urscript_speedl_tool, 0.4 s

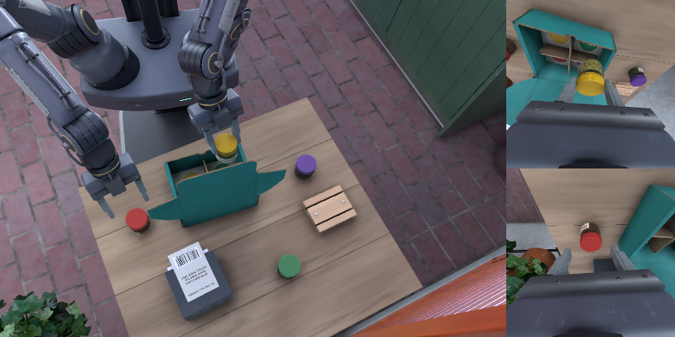R -251 970 328, 21 91 -35, 86 0 51, 75. L -28 914 462, 21 90 -37, 87 0 49, 51. Base. Camera 1073, 4 92 40, 100 -4 0

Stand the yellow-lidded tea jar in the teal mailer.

speedl(in_tool([0.000, -0.001, 0.000, 0.00, 0.00, 0.00]), a=5) # right
rq_move(81) # right
speedl(in_tool([0.027, -0.199, 0.026, 0.14, 0.04, 0.33]), a=5) # left
rq_move(158) # left
set_base([0.000, 0.000, 0.000])
